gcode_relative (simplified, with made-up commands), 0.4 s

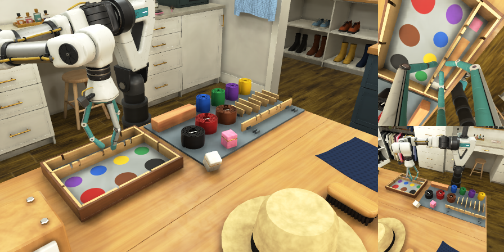R 333 -479 53, 0 -1 -100, -96 27 0, 25, tips 0 -17 199, 17 11 200, -16 11 200. Base. Camera 937 -999 543, -47 73 -49, 84 54 -1

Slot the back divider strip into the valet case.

G91 G1 X44.4 Y69.3 Z21.1 A0.0 B0.0 C0.0 S23.0
M100 (thumb) 0.0 -0.3 1.0
